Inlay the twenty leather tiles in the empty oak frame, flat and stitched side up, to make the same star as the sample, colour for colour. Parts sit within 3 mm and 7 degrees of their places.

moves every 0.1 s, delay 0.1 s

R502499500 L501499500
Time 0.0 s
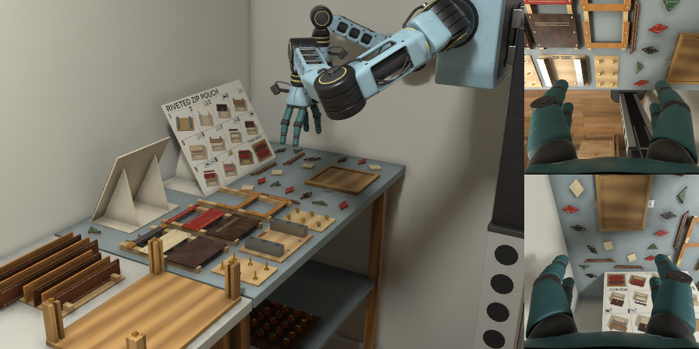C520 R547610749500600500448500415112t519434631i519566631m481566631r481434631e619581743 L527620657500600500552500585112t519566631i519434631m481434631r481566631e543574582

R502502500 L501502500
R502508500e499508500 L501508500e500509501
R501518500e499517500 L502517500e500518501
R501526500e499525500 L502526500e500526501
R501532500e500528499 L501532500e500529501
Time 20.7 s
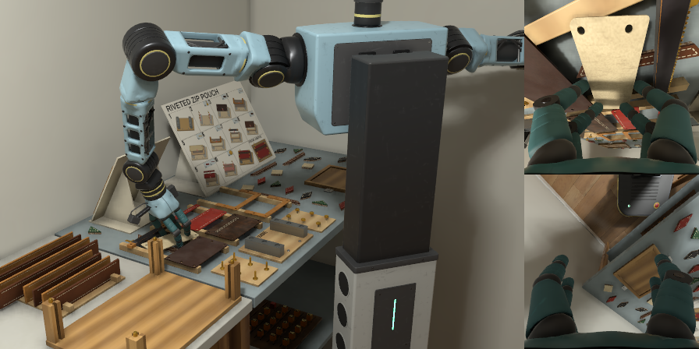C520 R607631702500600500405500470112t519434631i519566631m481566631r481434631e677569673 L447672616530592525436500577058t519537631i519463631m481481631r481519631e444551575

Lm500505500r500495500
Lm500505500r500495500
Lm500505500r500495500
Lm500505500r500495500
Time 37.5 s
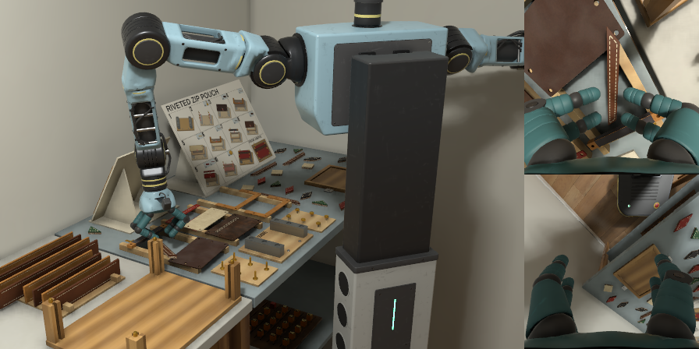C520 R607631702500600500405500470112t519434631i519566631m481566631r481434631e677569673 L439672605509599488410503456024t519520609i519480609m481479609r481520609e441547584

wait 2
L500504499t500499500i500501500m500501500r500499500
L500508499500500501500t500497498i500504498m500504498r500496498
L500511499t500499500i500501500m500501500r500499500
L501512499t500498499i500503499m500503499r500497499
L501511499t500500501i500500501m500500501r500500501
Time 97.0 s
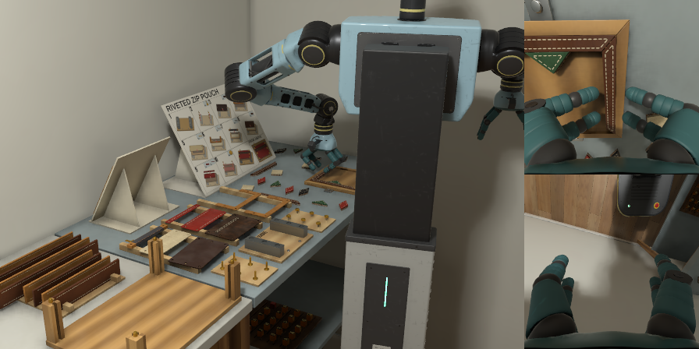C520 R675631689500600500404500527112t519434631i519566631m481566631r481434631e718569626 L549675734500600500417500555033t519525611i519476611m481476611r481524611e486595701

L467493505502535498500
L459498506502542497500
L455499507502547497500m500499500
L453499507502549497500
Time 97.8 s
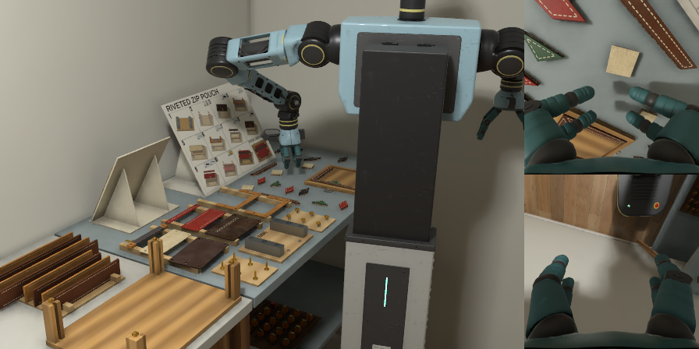C520 R675631689500600500404500527112t519434631i519566631m481566631r481434631e718569626 L524673739508600500497500600038t519527612i519473612m481473612r481527612e475576695

L485504502500515499500
L493503500500508500500
L497501499
hold
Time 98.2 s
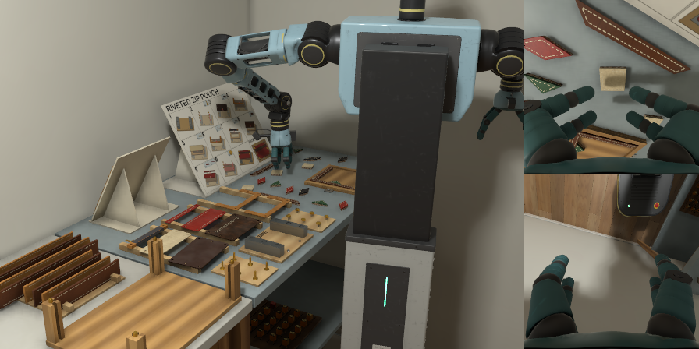C520 R675631689500600500404500527112t519434631i519566631m481566631r481434631e718569626 L519674740509600498515500599038t519527612i519473612m481473612r481527612e474574694

hold
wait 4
L500503500t500499499i500502499m500502499r500498499
L500507501501499500500t500496499i500505498m500505498r500495498
L500510501t500499499i500502499m500502499r500498499
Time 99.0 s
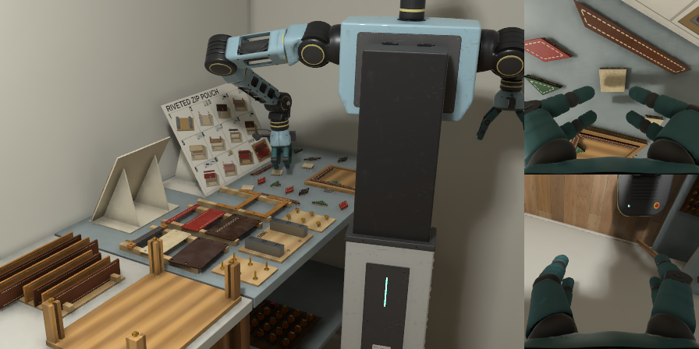C520 R675631689500600500404500527112t519434631i519566631m481566631r481434631e718569626 L519675740509600499515500599036t519526611i519474611m481474611r481526611e474575694

L500512500t500497499i500505498m500505498r500495498
L500511499500499500500t500500499i500500499m500500499r500500499
L500509499t500501500i500498500m500498500r500502500
L500506499t500501500
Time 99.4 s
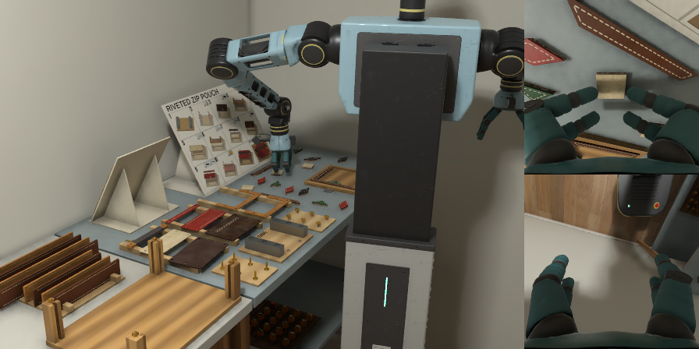C520 R675631689500600500404500527112t519434631i519566631m481566631r481434631e718569626 L519679741509600499514500599031t519525610i519477610m481477610r481523610e475577694

L500504499t500501500
Li500499500m500499500
hold
hold
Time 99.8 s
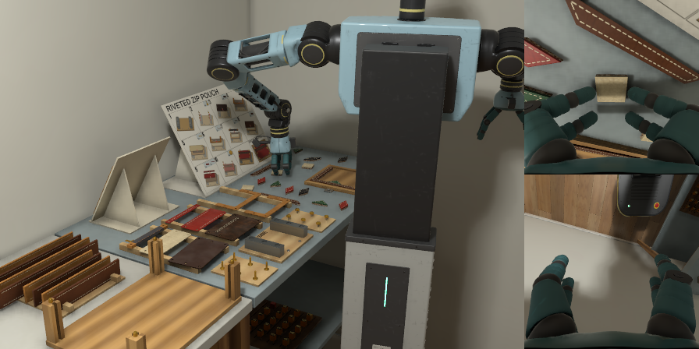C520 R675631689500600500404500527112t519434631i519566631m481566631r481434631e718569626 L519680740509600499514500599035t519526610i519474610m481474610r481526610e475578695

Lt500496499i500504499m500504499r500496499
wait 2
Lt500494499i500506499m500506499r500494499
Lm500505500
Lt500499500i500501500m500505500r500495500
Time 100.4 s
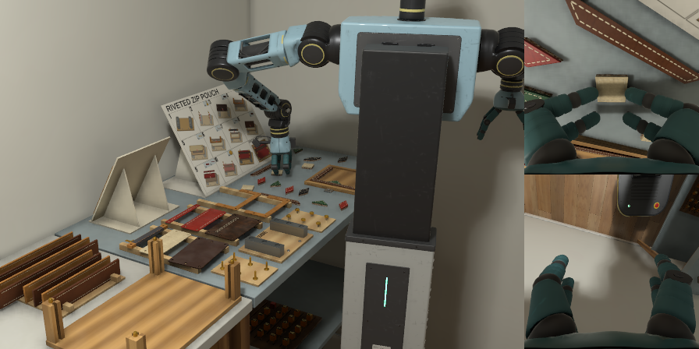C520 R675631689500600500404500527112t519434631i519566631m481566631r481434631e718569626 L519680740509600499514500599027t519521609i519478609m481478609r481522609e475578695

Lt500502500i500499500m500505500r500495500
Lm500505500r500495500
Lm500505500r500495500
Lm500505500r500495500
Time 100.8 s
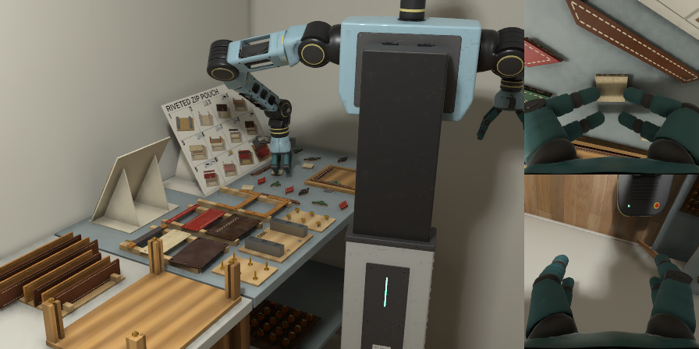C520 R675631689500600500404500527112t519434631i519566631m481566631r481434631e718569626 L519680740509600499514500599025t519521609i519480609m481484609r481516609e475578695

Lm500505500r500495500
Lm500505500r500495500
Lm500505500r500495500
Lm500505500r500495500
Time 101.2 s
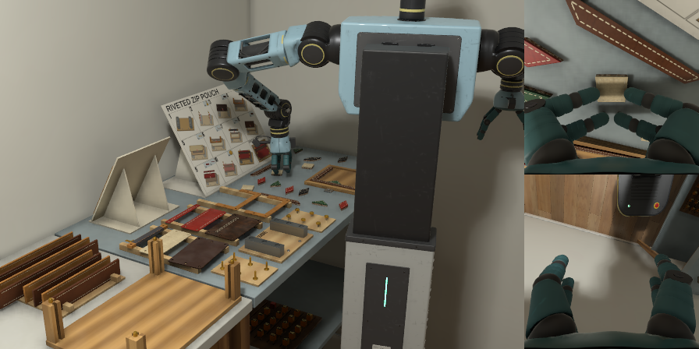C520 R675631689500600500404500527112t519434631i519566631m481566631r481434631e718569626 L519680740509600499514500599026t519521609i519479609m481490609r481510609e475578695

Lm500501500r500499500
Lt500497499i500504499m500502498r500498498
Lt500495498i500506497m500504496r500496496
Lt500495497i500508496m500506495r500494495
hold
L500496499
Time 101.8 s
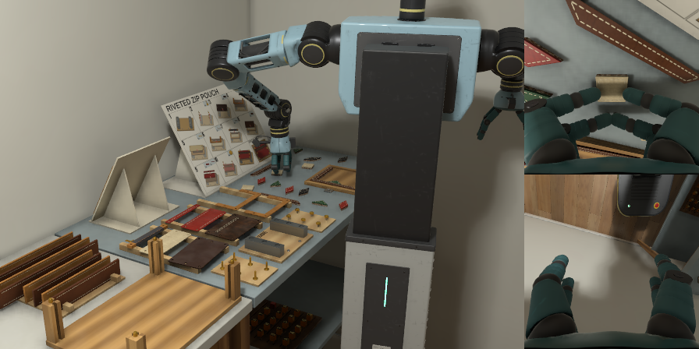C520 R675631689500600500404500527112t519434631i519566631m481566631r481434631e718569626 L519680740509600499514500599023t519520608i519480609m481494608r481506608e475578695

L501491499
L507485495500502500500m500504497
L516481490500505500500
L528480483500509500500
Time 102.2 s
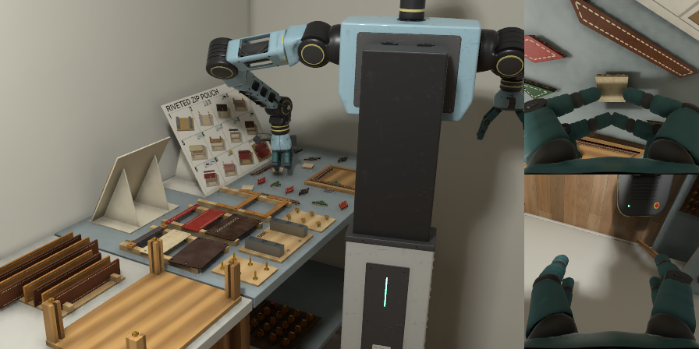C520 R675631689500600500404500527112t519434631i519566631m481566631r481434631e718569626 L520677740509600499515500599023t519520608i519480609m481494608r481506608e475577694

L537482477500512500500
L546488473500515500500
L551494470500517499500
L554498469500518499500e512524511
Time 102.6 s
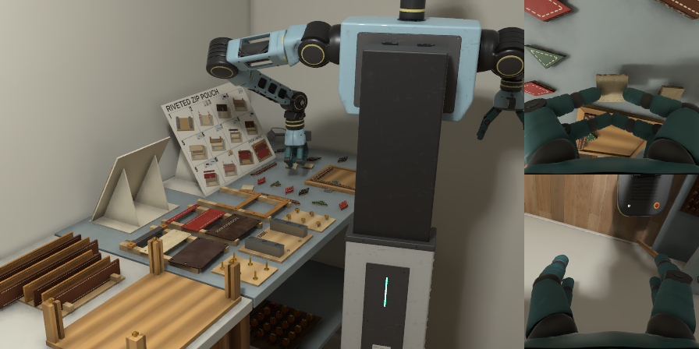C520 R675631689500600500404500527112t519434631i519566631m481566631r481434631e718569626 L532672732508600498529500596023t519520608i519480609m481494608r481506608e475576694

L553501469500517499500
L546505473500515500500
L538510477499512500500
L526511483499508500500
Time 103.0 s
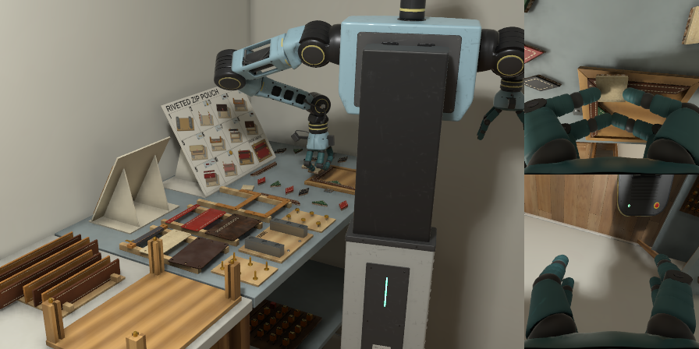C520 R675631689500600500404500527112t519434631i519566631m481566631r481434631e718569626 L549673723508600496547500589023t519520608i519480609m481494608r481506608e479585698

L516509489500505499500
hold
L503502497
hold
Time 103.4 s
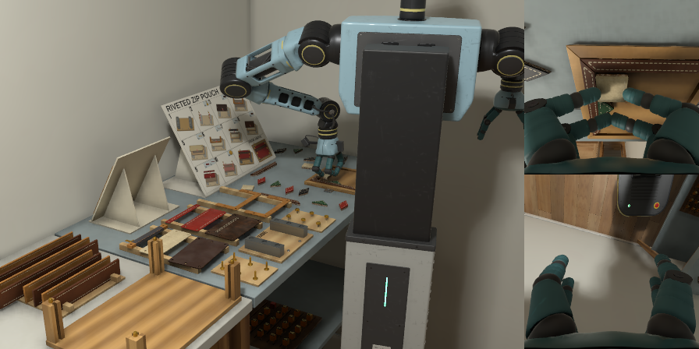C520 R675631689500600500404500527112t519434631i519566631m481566631r481434631e718569626 L555675719508600496552500586023t519520608i519480609m481494608r481506608e483592699

L500500499500500500500
hold
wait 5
L499501499
L499503499
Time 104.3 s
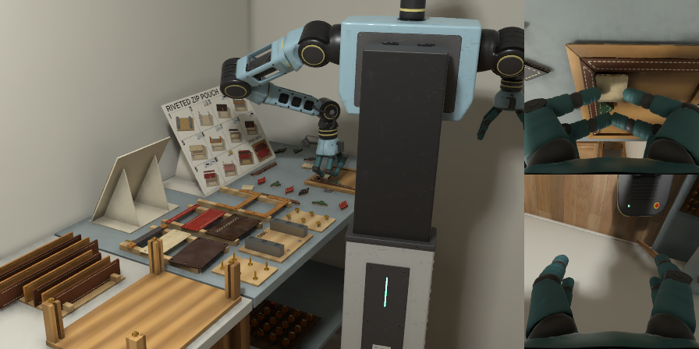C520 R675631689500600500404500527112t519434631i519566631m481566631r481434631e718569626 L555676719508600495552500586023t519520608i519480609m481494608r481506608e483592700

L499505499
L498505499
L497505499
L497503499
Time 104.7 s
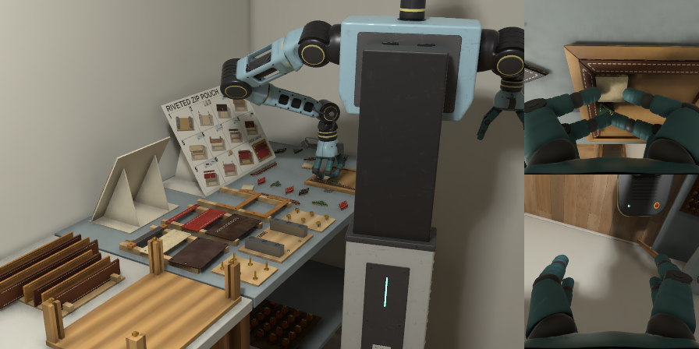C520 R675631689500600500404500527112t519434631i519566631m481566631r481434631e718569626 L555677719508600495552500586023t519520608i519480609m481494608r481506608e483592699

hold
hold
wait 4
Lt500497499i500506497m500503498r500497498
L499499499t500499500i500502499m500501499r500499499
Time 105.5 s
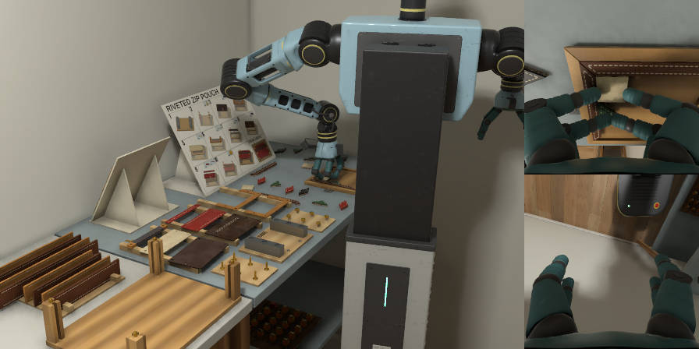C520 R675631689500600500404500527112t519434631i519566631m481566631r481434631e718569626 L554678719508600496552500586023t519520608i519481609m481494608r481506608e483592699

L499498499t500501500i500499500m500499500r500501500
L499497499t500503500i500496500m500497500r500503500
L499494499t500505501i500495501m500495500r500505500
L499491499500502500500t500505502i500494502m500483501r500517501
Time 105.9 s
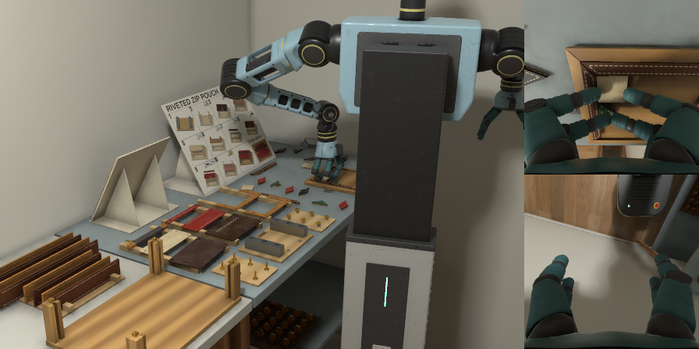C520 R675631689500600500404500527112t519434631i519566631m481566631r481434631e718569626 L554677719508600496552500586025t519521608i519480609m481493608r481507608e483592699

L494488498500507500500t500502501i500497501
L487488497500513500500t500501500m500487501r500513501
L478491496500522500500
L470495494500531500500
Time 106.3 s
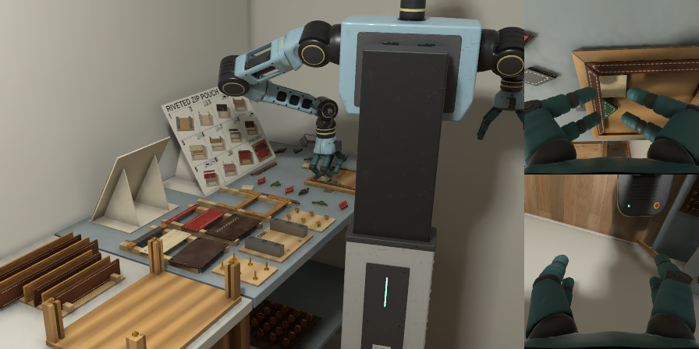C520 R675631689500600500404500527112t519434631i519566631m481566631r481434631e718569626 L552674718508600495557500582033t519525610i519475610m481478609r481522609e481589699

L464498493500538500500
L460499492500542500500
L457500491500544501500
L457500491500544501500
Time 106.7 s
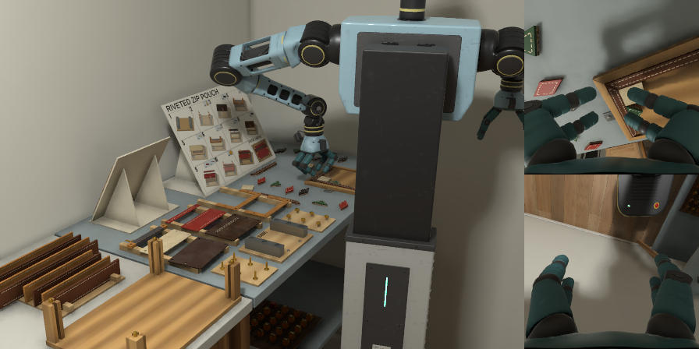C520 R675631689500600500404500527112t519434631i519566631m481566631r481434631e718569626 L541673717505600493585499553034t519525609i519475610m481475609r481525609e476581696

L457500491500545501500
L457499491500545500500
L457499491500545500500
L458500491500544500500
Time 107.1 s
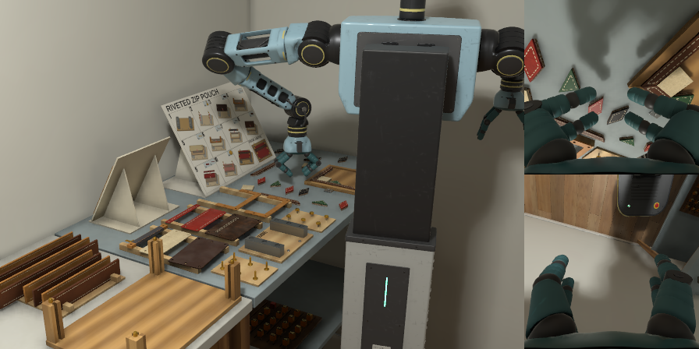C520 R675631689500600500404500527112t519434631i519566631m481566631r481434631e718569626 L527673714500600492600500503034t519525609i519475610m481475609r481525609e473571692

L463501492500538501500
L470502494500531501500
L479503496500522501500
L487503497500514500500
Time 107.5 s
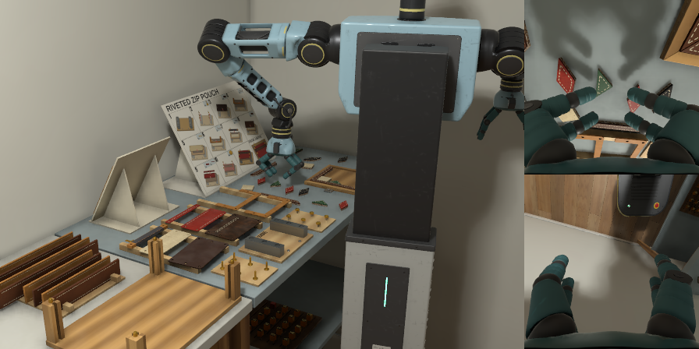C520 R675631689500600500404500527112t519434631i519566631m481566631r481434631e718569626 L513673712496600492589500455034t519525609i519475610m481475609r481525609e471562688

L493502498
hold
hold
hold
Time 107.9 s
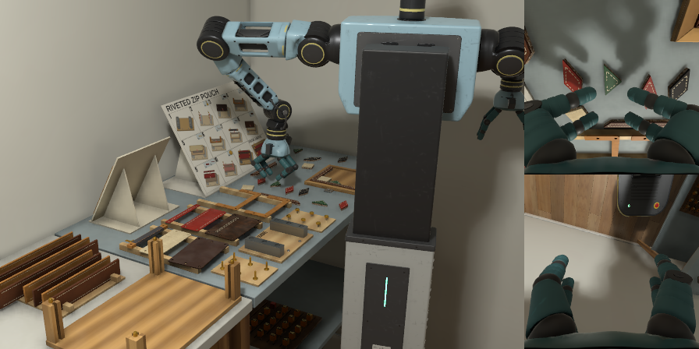C520 R675631689500600500404500527112t519434631i519566631m481566631r481434631e718569626 L510674711496600493585500448034t519525609i519475610m481475609r481525609e471562688

L500500499
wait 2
L501503498t500499499i500501499m500502499r500498499
L501507497t500497499i500504498m500504498r500496498
L501511497t500499500i500501500m500501500r500499500
L501512497500499501500t500497499i500504498m500504499r500496499
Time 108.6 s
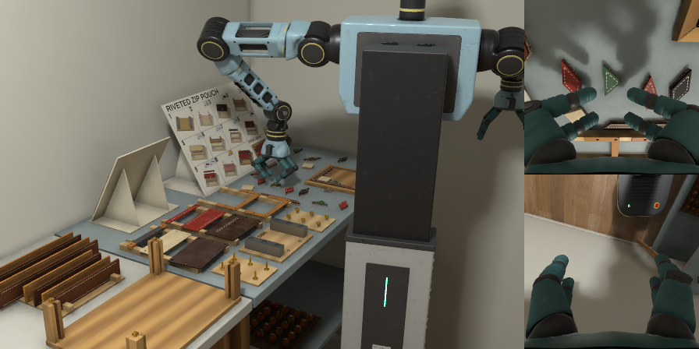C520 R675631689500600500404500527112t519434631i519566631m481566631r481434631e718569626 L511676711496600493585500448030t519524609i519477609m481477608r481523608e471563688

L500511498t500499500i500501500m500501500r500499500
L500509499t500497499i500504498m500504499r500496499
L500506499500500500500t500499500i500501500m500501500r500499500
L500504499t500500501i500500501m500499501r500501501
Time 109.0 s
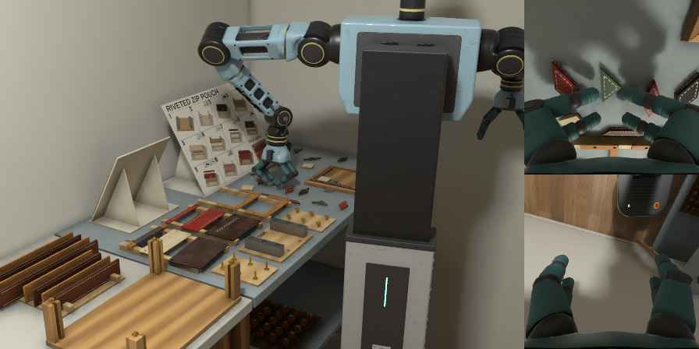C520 R675631689500600500404500527112t519434631i519566631m481566631r481434631e718569626 L511679711495600492586500448027t519522608i519479608m481479608r481521608e471566689

hold
hold
hold
Lt500495500i500505500m500505500r500495500
Lm500505500r500495500
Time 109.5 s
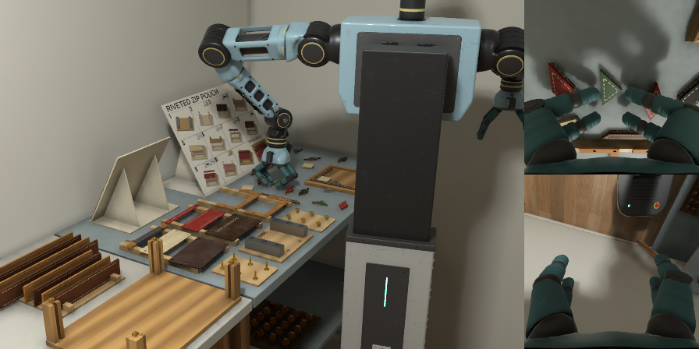C520 R675631689500600500404500527112t519434631i519566631m481566631r481434631e718569626 L511680711495600492586500448027t519522609i519479609m481478609r481522609e471567689

Lt500495500i500505500r500495500
Lt500495500i500505500m500505500r500495500
Lt500495500i500505500m500505500r500495500
Lt500500499i500499500m500505500r500495500
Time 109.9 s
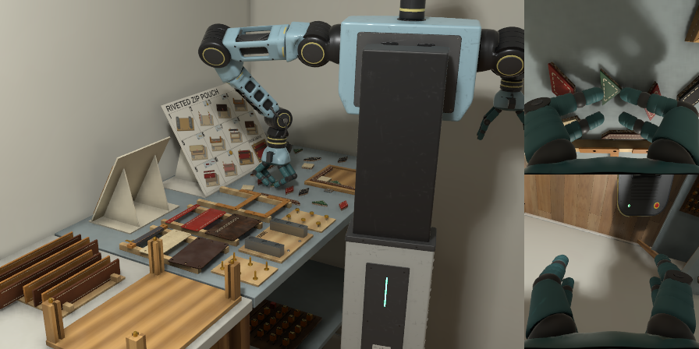C520 R675631689500600500404500527112t519434631i519566631m481566631r481434631e718569626 L511680711495600492586500448016t519516609i519484609m481483609r481516609e471567689

Lt500501500i500499500m500505500r500495500
Lm500505500r500495500
Lm500505500r500495500
Lm500505500r500495500
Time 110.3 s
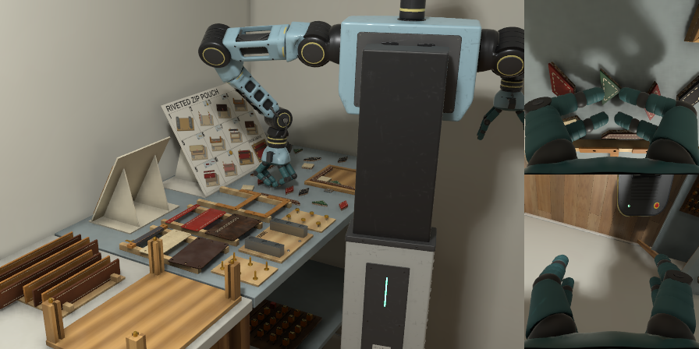C520 R675631689500600500404500527112t519434631i519566631m481566631r481434631e718569626 L511680711495600492586500448015t519516609i519484609m481490609r481510609e471567689

Lm500505500r500495500
Lt500499500i500501500m500501500r500499500
Lt500497499i500504498m500502498r500498498
Li500505498m500502497r500498497
Li500504499m500502498r500498498
L500496499
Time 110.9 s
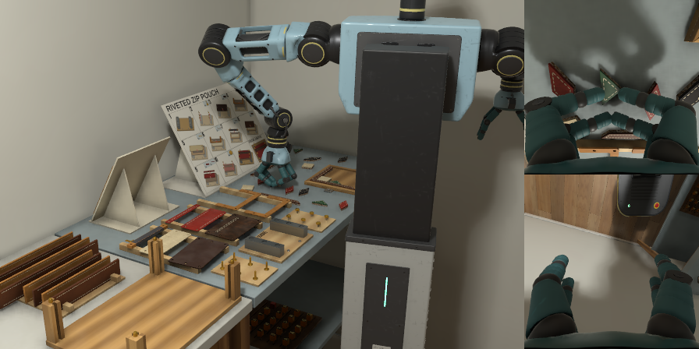C520 R675631689500600500404500527112t519434631i519566631m481566631r481434631e718569626 L511680711495600492586500448014t519515609i519485609m481493608r481506609e471567689

L502492500
L509485503i500504498m500502499r500498499
L518481506
L531481511
